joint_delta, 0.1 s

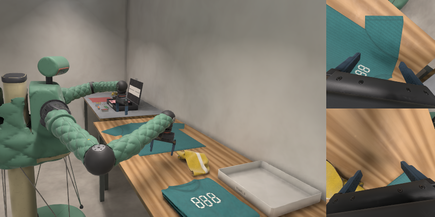R joints 66 79 -60 117 97 -95 -21, 619 -470 83, -5 15 -99, -85 51 12, 110. L joints 92 55 -79 130 98 -99 95, 573 194 156, 0 1 -100, -33 94 1, 110. Torso joints 498. Base. Camera 41 -1653 644, 43 88 -23, 90 -43 5

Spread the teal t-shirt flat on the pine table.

R546467457509489495467500 L501500500500501500500500 B500500500
